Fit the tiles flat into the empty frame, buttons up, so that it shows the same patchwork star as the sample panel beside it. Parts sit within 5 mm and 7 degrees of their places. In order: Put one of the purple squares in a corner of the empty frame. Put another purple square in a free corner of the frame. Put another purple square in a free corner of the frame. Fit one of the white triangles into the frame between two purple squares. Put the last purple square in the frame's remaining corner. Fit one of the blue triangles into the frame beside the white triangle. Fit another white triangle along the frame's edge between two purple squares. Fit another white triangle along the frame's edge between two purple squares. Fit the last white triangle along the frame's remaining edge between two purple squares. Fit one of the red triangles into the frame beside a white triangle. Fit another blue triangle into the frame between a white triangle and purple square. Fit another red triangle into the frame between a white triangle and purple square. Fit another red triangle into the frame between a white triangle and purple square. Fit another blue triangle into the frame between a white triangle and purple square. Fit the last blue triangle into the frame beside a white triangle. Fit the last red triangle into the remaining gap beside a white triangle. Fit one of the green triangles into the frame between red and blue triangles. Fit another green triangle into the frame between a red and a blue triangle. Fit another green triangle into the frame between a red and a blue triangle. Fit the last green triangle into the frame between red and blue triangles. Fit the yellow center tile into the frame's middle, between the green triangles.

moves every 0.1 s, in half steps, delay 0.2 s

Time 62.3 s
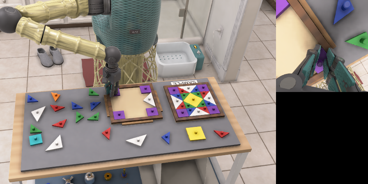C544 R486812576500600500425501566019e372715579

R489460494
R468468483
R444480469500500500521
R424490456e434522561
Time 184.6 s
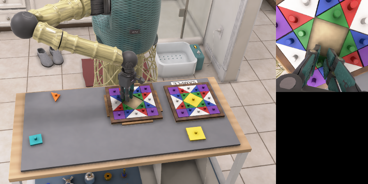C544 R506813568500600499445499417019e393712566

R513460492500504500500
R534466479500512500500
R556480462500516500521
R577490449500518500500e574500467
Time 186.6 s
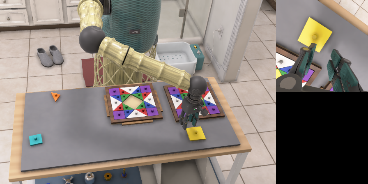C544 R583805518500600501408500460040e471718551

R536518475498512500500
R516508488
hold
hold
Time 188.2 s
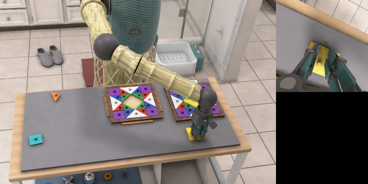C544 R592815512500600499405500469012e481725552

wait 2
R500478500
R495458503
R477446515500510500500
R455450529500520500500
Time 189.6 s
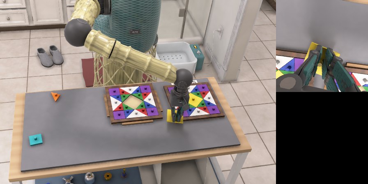C544 R561802531500600498400500500012e445706553

R406500556502524500500
R406502556504524503500
R406500556502524502500
R409500555502524500500
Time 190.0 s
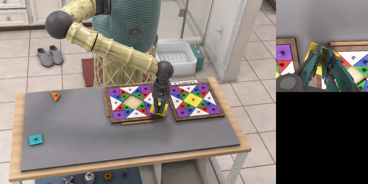C544 R540802542500600498402501517012e425701557

R411504555502524500500
R415510552502524502500
R431516542502522502500
R451520531502518500500
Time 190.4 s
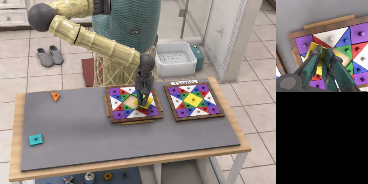C544 R521803554500600499406501534012e408698564

R475514516502512500500
hold
hold
R502500500
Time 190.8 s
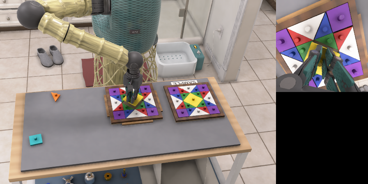C544 R512806559500600500411500545012e402699566

R500502500
R498514500
R500524500
R500528500
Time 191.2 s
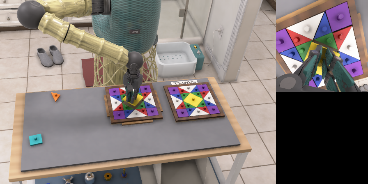C544 R512806559500600500411500545012e402700566

R500524500
R500516502
R500508502
hold
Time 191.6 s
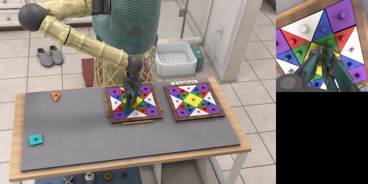C544 R512812559500600500411500545012e403702564

hold
R502500500
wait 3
R500500500500500502510
R500500500500500502507
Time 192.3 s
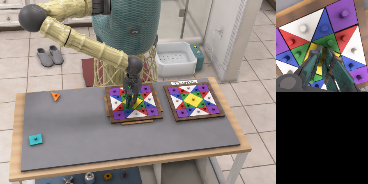C544 R512813559500600500411500545012e403702564

hold
hold
R500490500
R500470500
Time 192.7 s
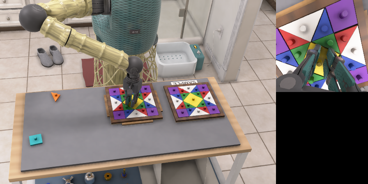C544 R512813559499600500411499545019e404702564

R498446498
R495428491
R489420480500500500540
R480422471500498500540
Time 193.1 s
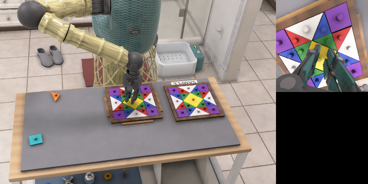C544 R511802558499600499411500545019e401697567

R475430464500500500540
R472440461500500500530
R477452466
R484466473
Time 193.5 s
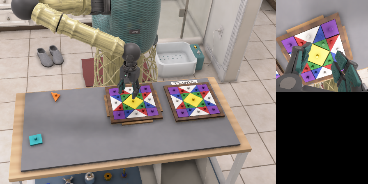C544 R506787551500600499410500544069e394692573

R490482484
hold
hold
R502500500
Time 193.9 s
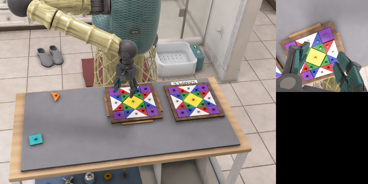C544 R504782547500600500410500544069e391691575

hold
hold
hold
hold
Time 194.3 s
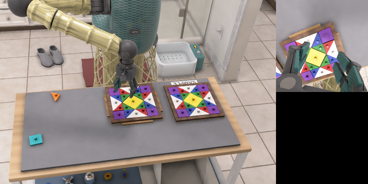C544 R504782547499600499410500544069e391691575

hold
hold
hold
hold
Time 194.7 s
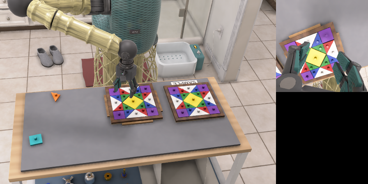C544 R504782547499600499410500544069e391691575

done
